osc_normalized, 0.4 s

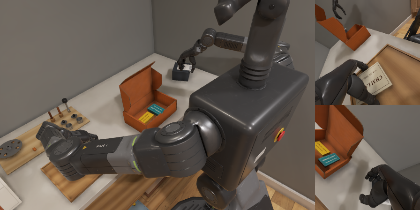R 502 -345 1017, -1 -2 -100, 94 35 -2, 47, tips 15 16 124, 21 77 126, 4 78 126, -12 79 122, -27 81 109. L 529 306 842, 0 -1 -100, -1 100 -1, 96, tips 15 9 124, 24 -102 125, 6 -102 125, -10 -40 66, -21 -39 60. Base. Camera -191 443 1639, 59 -48 -64, -66 -75 -5

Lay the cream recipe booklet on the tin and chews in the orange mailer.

[0.002, -0.002, -0.002, 0.000, 0.000, 0.000, 0.02, 0.000, 0.000, 0.000, 0.000, 0.000, 0.000, 0.000, 0.000, 0.000, 0.000, 0.000, 0.000, 0.000, 0.000, 0.000, 0.000, 0.000, 0.000, 0.000, 0.000, 0.000, -0.53, 0.001, -0.075, -0.002, -0.001, 0.078, -0.001, 0.003, 0.085, 0.002, 0.000, 0.000, 0.000, 0.000, 0.000, 0.000, 0.000, 0.000, 0.000]
